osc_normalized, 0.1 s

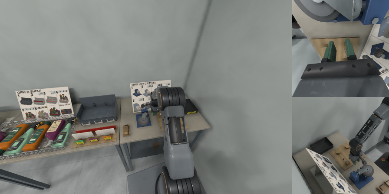R 554 -99 934, 0 0 -100, 100 1 0, 28. Base. Camera 22 141 1582, 74 -23 -63, -30 -96 0

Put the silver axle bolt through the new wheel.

[0.021, -0.088, -0.017, 0.000, 0.000, 0.000, 0.43, 0.000, 0.000, 0.000]
